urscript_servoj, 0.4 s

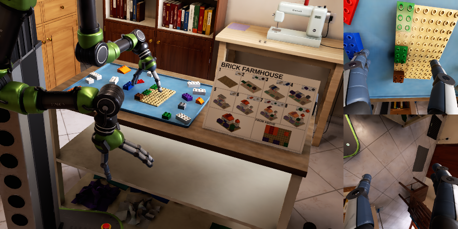R joints 1 -33 129 0 -105 0, 307 -226 122, 52 -2 -86, 86 -3 52, 126, tips 0 -75 146, 12 74 147, -12 74 147. L joints 68 -3 93 41 -93 88, 281 527 53, 1 -1 -100, 91 -42 2, 126, tips 0 75 145, 12 -74 147, -12 -74 147. Torso joints 724. Base. Camera 440 -1108 817, -1 87 -49, 100 5 7
servoj([0.0243, -0.5759, 2.2535, 0.0000, -1.8323, 0.0074]) # right
rq_move(0) # right
set_thumb([0.000, -0.075, 0.146]) # right
set_index([0.012, 0.074, 0.147]) # right
set_middle([-0.012, 0.074, 0.147]) # right
servoj([1.1951, -0.0457, 1.6249, 0.7152, -1.6193, 1.5374]) # left
rq_move(0) # left
set_thumb([0.000, 0.075, 0.145]) # left
set_index([0.012, -0.074, 0.147]) # left
set_middle([-0.012, -0.074, 0.147]) # left
set_torso([0.724])
set_base([0.000, 0.000, 0.0000])

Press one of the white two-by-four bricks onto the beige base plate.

servoj([1.0840, 0.0262, 1.6226, 0.7106, -1.5628, 1.7112]) # left
rq_move(51) # left
set_thumb([0.000, 0.057, 0.145]) # left
set_index([0.012, -0.057, 0.147]) # left
set_middle([-0.012, -0.057, 0.146]) # left
set_base([0.000, 0.000, -0.0001])
